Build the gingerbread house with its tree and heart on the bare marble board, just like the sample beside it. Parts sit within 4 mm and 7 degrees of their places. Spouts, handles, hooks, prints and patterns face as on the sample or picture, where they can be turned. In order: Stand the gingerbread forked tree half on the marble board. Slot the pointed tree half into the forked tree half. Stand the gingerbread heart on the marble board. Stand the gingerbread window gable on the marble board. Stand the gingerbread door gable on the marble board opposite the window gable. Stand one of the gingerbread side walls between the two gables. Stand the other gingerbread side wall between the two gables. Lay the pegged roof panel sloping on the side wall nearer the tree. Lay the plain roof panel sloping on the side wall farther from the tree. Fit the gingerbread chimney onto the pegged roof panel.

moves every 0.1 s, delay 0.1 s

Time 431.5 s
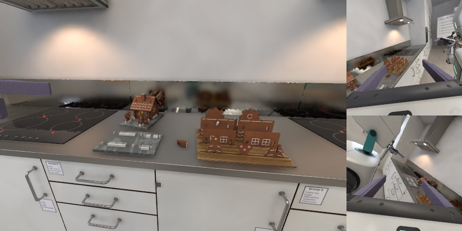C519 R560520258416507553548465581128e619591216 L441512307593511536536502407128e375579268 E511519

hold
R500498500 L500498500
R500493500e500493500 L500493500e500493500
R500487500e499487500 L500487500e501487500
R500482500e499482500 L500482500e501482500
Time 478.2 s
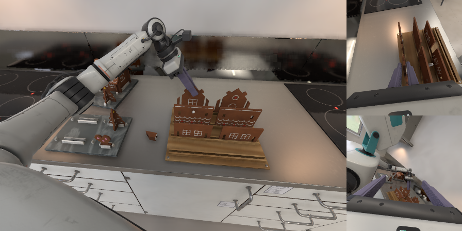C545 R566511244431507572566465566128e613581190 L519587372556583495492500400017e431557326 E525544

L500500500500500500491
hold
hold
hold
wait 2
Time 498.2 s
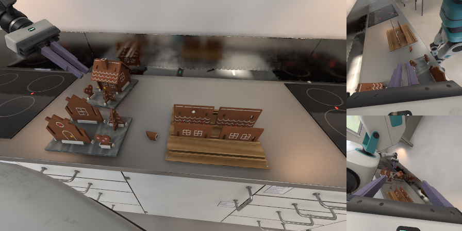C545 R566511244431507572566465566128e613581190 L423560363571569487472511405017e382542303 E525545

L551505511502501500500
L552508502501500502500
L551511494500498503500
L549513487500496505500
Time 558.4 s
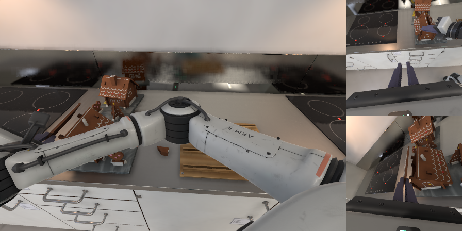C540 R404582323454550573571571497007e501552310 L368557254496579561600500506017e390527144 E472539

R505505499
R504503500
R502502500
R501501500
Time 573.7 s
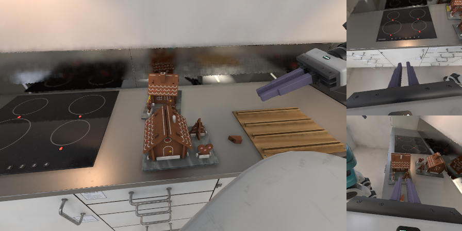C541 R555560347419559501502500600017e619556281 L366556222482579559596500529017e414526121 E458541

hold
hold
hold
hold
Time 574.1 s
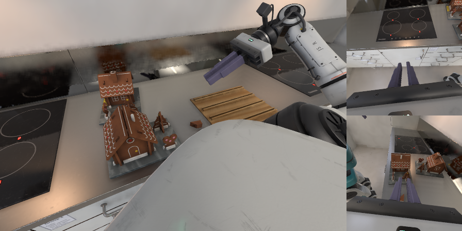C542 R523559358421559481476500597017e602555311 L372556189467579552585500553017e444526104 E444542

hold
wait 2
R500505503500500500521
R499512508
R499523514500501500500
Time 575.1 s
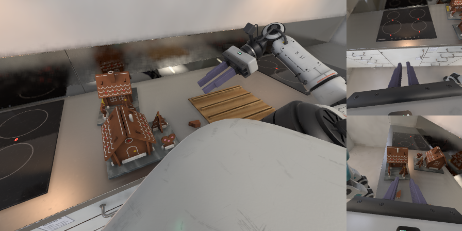C542 R522574366421559481477501597038e601557312 L372556189467579552585500553017e445526103 E443542

R514544493501502500500e506513478
R513539487500502499500e506512476
R509534487e504511480
R504526491
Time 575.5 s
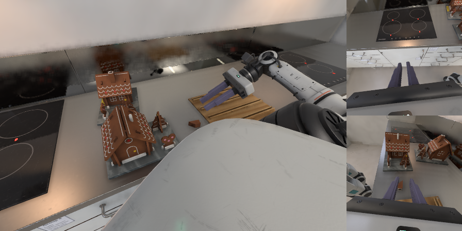C542 R527593364421558483479500598038e603562304 L372556189467579552585500553017e445526104 E443542

R501516496
R499508499
R499504500500501500500
hold
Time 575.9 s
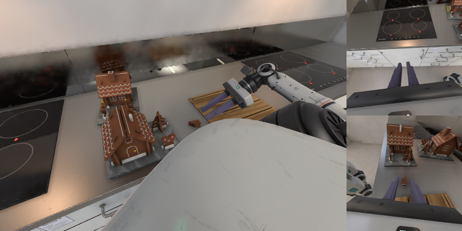C542 R528601362421559483480500598038e603564301 L372556188467579552585500553017e445526104 E443542

hold
R500500500
hold
hold
R500499501500498500500
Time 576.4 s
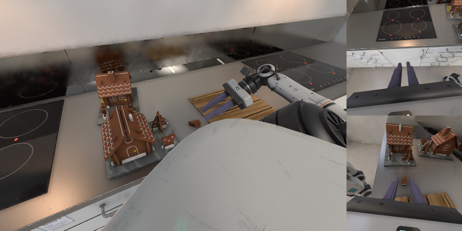C542 R527601362421559484480500598038e603565301 L372556189467579552585500553017e445526104 E443542

R500499502500496500500
R500499502500495500500
R500501502500495500500
R498509501500496500500
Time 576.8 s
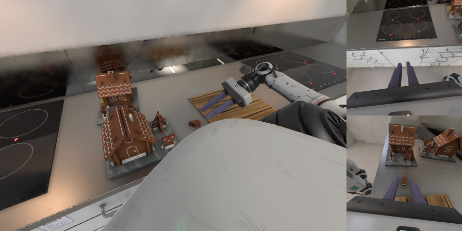C542 R528601362422559479475500597038e602564304 L372556189467579552585500553017e445526103 E443542

R495516499
R493521498
R493522498e497508499
R495517499e497508499
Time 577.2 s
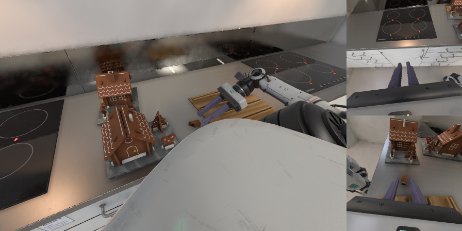C542 R525608362422559477472500596038e601565306 L372556189467579552585500553017e445526104 E443542

R497512500
R499507500
R499504500
hold
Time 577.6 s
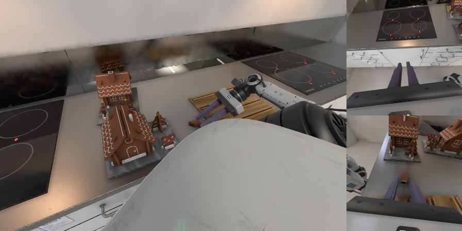C542 R524613362422559477472500596038e600567306 L372556189467579552585500553017e445526104 E443542

hold
R500500500500500500483
hold
hold
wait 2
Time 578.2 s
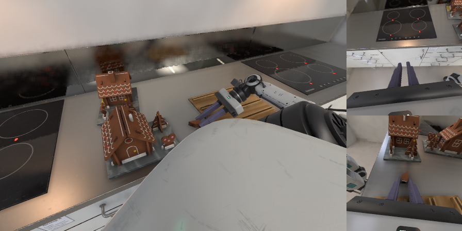C542 R524614362422559477472500596022e600567306 L372556189467579552585500553017e445526104 E443542

hold
R500499500
R500494500
R500488499
R498483499500501499500
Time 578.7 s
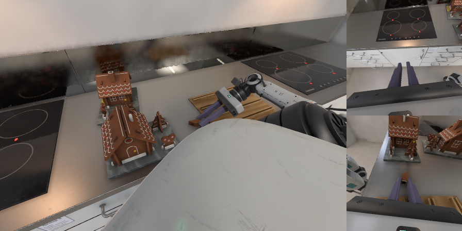C542 R524612362422559477472500596022e600567306 L372556189467579552585500553017e445526103 E443542

R496479499499502497500
R492482497497504494500
R487486496496506491500e503489502
R483486494495508489500e502487505
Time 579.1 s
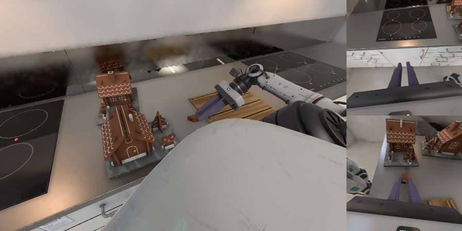C542 R521604361426564479477505597022e602562306 L372556189467579552585500553017e445526104 E443542

R481485494494510487500e501483509
R481484493493510487500
R481484493493510487500
R481484493493510487500
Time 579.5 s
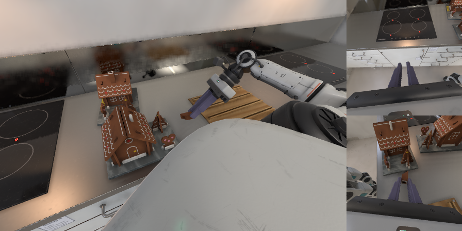C542 R513597358437575483493517598022e602556310 L372556189467579552585500553017e445526104 E443542

R481484493494510487500
R481484492494510487500
R481483492493511487500
R481483492493511486500
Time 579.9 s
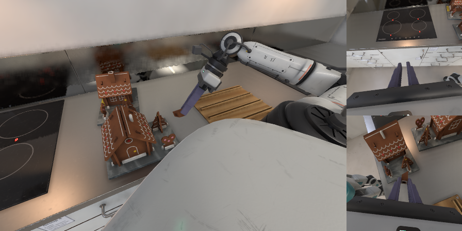C542 R505590354451586484512525596022e598547320 L372556189467579552585500553017e445526104 E443542

R481483492493510486500
R481483492493510487500
R481483492493510487500
R481483491494510487500
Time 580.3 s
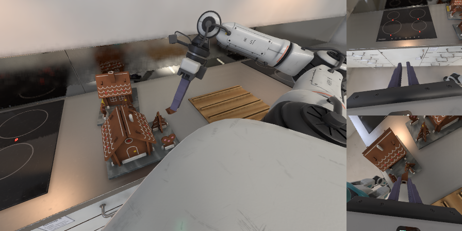C542 R496583351467593481533530590022e587541334 L372556189467579552585500553017e445526103 E443542

R481483491494510486500
R481482491493510486500
R481482491493510487500
R482482491494510487500
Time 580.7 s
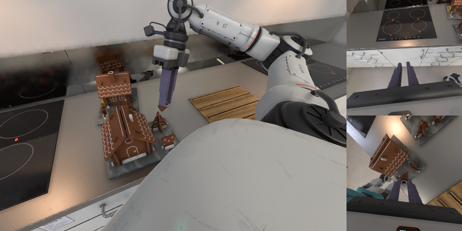C542 R488575347484596475552529580022e570536346 L372556188467579552584500553017e445526103 E443542

R482482490494510486500
R481481490494510486500e458484511
R481481491494510487500
R481481491494510487500
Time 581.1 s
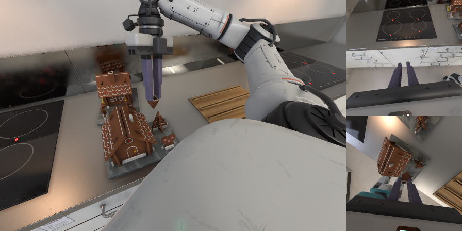C542 R480567343500595468569523568022e551530353 L372556189467579552585500553017e445526103 E443542

R481482490493510486500e461481501
R481482489493510486500e466471496
R481482489494510487500e467465492
R481483490494509487500e468465488
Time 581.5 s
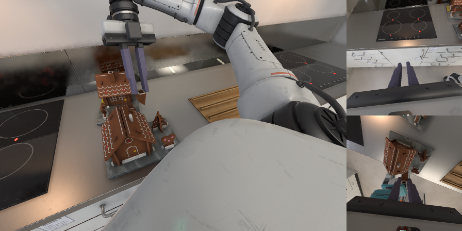C542 R471558338515589457583513555022e534521353 L372556188467579552584500553017e445526103 E443542

R481486491494509488500e467468486
R484491493496508490500e473475486
R489498495497506493500e480485490
R494510497498503496500e490496496
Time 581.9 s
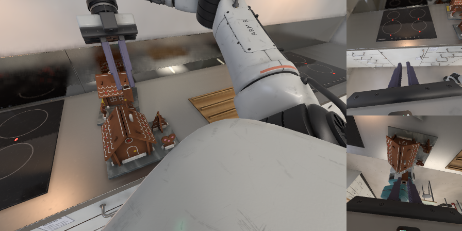C542 R464553335523582448590502543022e521507347 L372556189467579552585500553017e445526104 E443542

R498520499
R500522500
R501517500
R500510500
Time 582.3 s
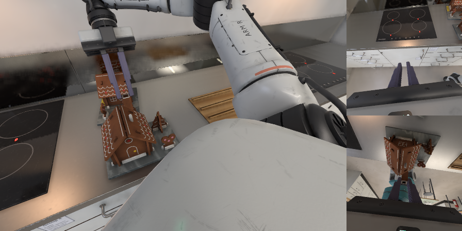C542 R463561334524581447591500542022e518508347 L372556189467579552585500553017e445526103 E443542

R500505500
hold
hold
R500500500500501500500
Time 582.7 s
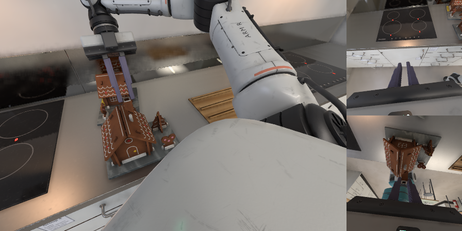C542 R463563334524581447591500542022e518509348 L372556189467579552585500553017e445526103 E443542

hold
hold
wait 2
R499505501
R499509501
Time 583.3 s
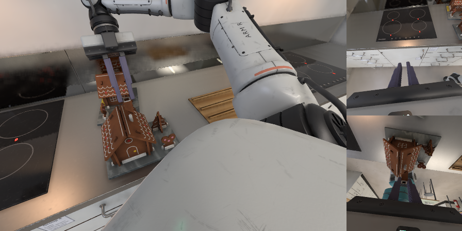C542 R463563334524581447591500541022e519509348 L372556189467579552585500553017e445526103 E443542

R499512500
R499512500
R500510500
R500508500
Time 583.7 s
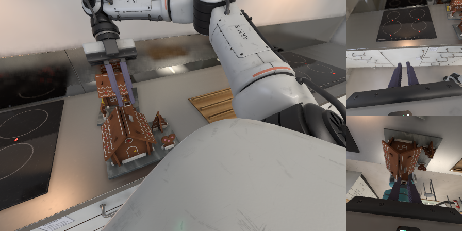C542 R462567334524581446591500541022e518511348 L372556189467579552585500553017e445526103 E443542

R500507500
R500506500
R500504500
R500503500
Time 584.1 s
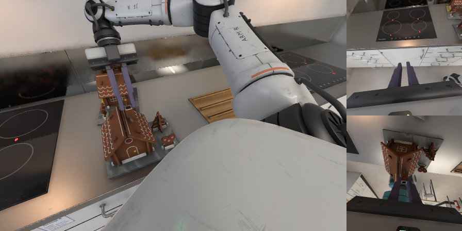C542 R463571334524581446591500541022e518512349 L372556189467579552585500553017e445526103 E443542

R500502500
hold
hold
R500503500
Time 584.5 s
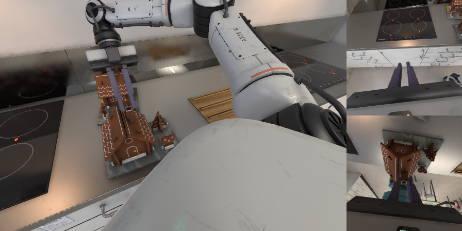C542 R463571334524581447591500541022e518512349 L372556189467579552585500553017e445526103 E443542

R500507500
R500508500
R500506500
R500505500
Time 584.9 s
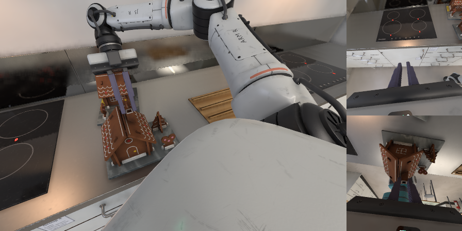C542 R463574334524581446591500541022e518513349 L372556189467579552585500553017e445526103 E443542

R500504500
hold
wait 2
R500500500500500499510
hold
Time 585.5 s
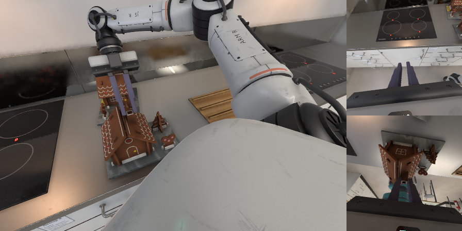C542 R463575334524581446591500541022e518514350 L372556189467579552585500553017e445526104 E443542

hold
hold
hold
hold
R499498502
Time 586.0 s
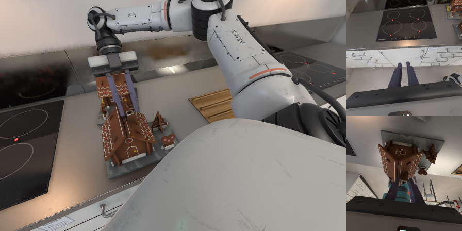C542 R463575334525581446591499541032e518514350 L372556189467579552585500553017e445526103 E443542

R498494505
R496486509
R493477514
R494470512
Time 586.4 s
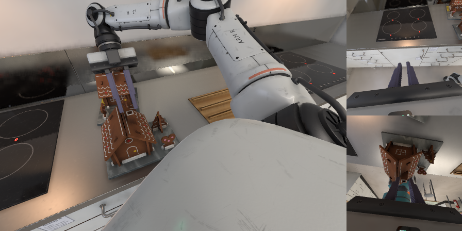C542 R462572336525581446591499541032e516513349 L372556189467579552585500553017e445526103 E443542

R498465503e493485492
R503461493500500500540e501476490
R508458483500500500540e508468487
R509461478500500500540e510466484
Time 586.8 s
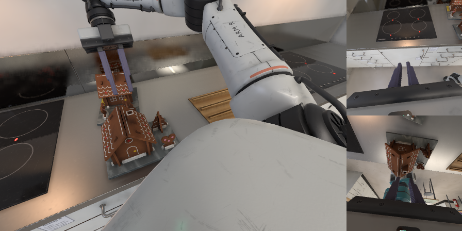C542 R461557338524581446591500541032e514506345 L372556188467579552585500553017e445526103 E443542

R508467481500500500540e508469483
R506475486499499500527e504476485
R504485492e502485490
R502492496e501491493
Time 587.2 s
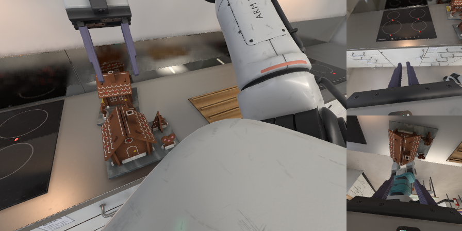C542 R464542330524581446591500541072e517493339 L372556189467579552585500553017e445526104 E443542

R501495497e500494495
R500497498e500496496
R500499499e500498499
hold
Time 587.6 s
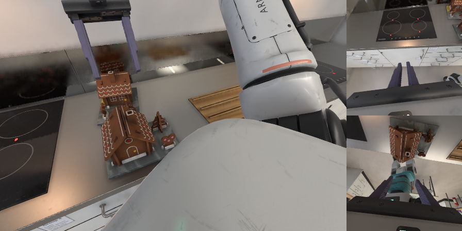C542 R465540329525581446591500541080e517490336 L372556189467579552585500553017e445526104 E443542

hold
hold
hold
hold
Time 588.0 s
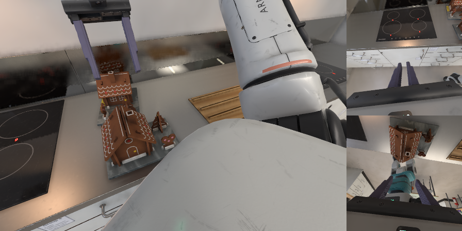C542 R465540329525581446591500541080e517490336 L372556189467579552585500553017e445526103 E443542

hold
hold
hold
hold
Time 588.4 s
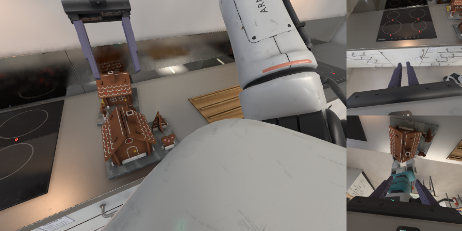C542 R465540329525581446591500541080e517490336 L372556189467579552585500553017e445526103 E443542

done
